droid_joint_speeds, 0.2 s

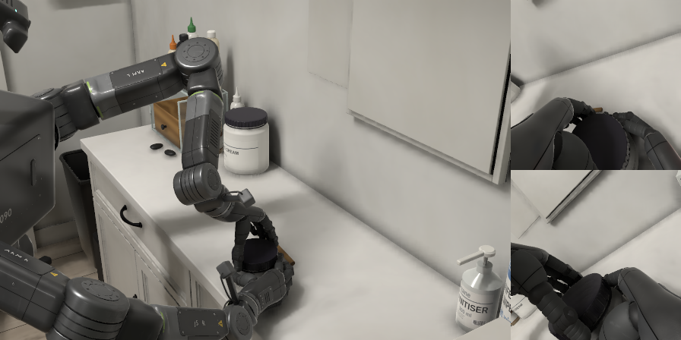R joints 80 6 -115 61 45 32 112, 501 198 47, -46 86 -20, 87 49 9, 96, tips 14 -12 122, 24 103 125, 5 100 126, -13 98 122, -28 104 102. L joints 117 30 -126 115 -115 87 -23, 501 196 81, 19 -8 -98, -41 -91 0, 96, tips 15 12 123, 21 -105 124, 4 -105 125, -12 -104 121, -28 -102 103. Torso joints 192. Camera 780 -892 811, -22 87 -43, 97 24 -1

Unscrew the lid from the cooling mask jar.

[0.00, 0.00, 0.00, 0.00, 0.00, 0.00, 0.00, 0.12, 0.000, 0.000, 0.000, 0.000, 0.000, 0.000, 0.000, 0.000, 0.000, 0.001, -0.013, 0.003, 0.000, 0.000, 0.000, 0.00, 0.00, 0.00, 0.00, 0.00, 0.00, 0.00, 0.00, 0.000, -0.010, 0.003, 0.000, 0.000, 0.000, 0.000, 0.013, -0.001, 0.000, 0.022, 0.001, 0.005, 0.019, 0.008, 0.000]
